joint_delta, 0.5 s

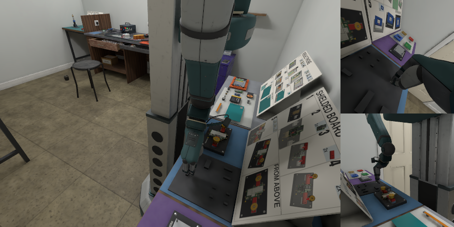R joints 82 85 131 -74 10, 118 -277 31, 10 -1 -99, 0 -100 1, 0, tips 15 41 124, 17 52 126, 7 44 65. Torso joints 908. Base. Camera 187 -600 483, -35 73 -58, 89 46 4

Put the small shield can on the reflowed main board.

R493450523527505500t501507498i501493498m500500500 B500500500
